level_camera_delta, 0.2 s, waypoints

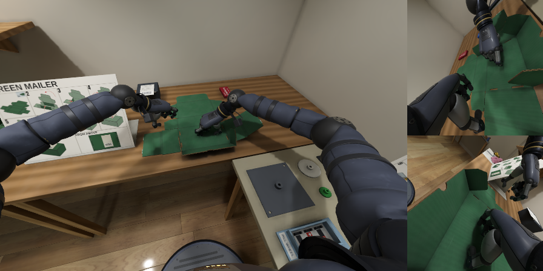R 22 515 478, -3 100 8, -99 -1 -14, 34, tips 15 13 108, 15 80 109, 6 44 75, -10 40 66, -21 39 59. L -164 438 486, -3 99 16, -74 9 -67, 32, tips 15 -15 108, 16 -79 109, 6 -44 74, -10 -41 66, -21 -39 59. Base. Head -11 47. Camera 516, 0 73 68, 100 0 0

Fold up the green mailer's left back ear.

R505517498499499498506t502495500i500502502m500499499r500500500l501500500 L481546560502506503501t500500501i500500500m500500500r500501500l500500501
